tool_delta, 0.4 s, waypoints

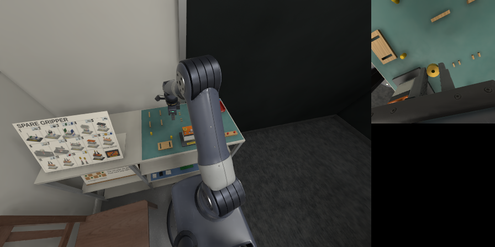R -74 605 533, -1 100 0, -8 -1 100, 24. Base. Head -13 52. Camera 732, 1 79 62, 100 -1 0

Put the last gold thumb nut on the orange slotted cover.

R412454468501499424476 B500500500
